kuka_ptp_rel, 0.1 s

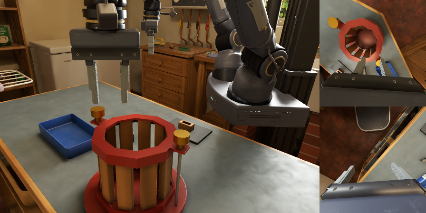R joints -27 31 4 90 -21 71 40, 444 -37 1022, 0 0 -100, 0 100 0, 110. L joints 21 37 -23 47 -2 86 -119, 496 557 1027, 0 0 -100, 98 17 0, 42. Torso joints 496. Base. Camera 402 954 1180, 0 -92 -40, -100 -1 3

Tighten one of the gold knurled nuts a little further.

L: PTP_REL {A1 -0.88, A2 -0.89, A3 -3.70, A4 1.75, A5 2.19, A6 -0.72, A7 8.39}
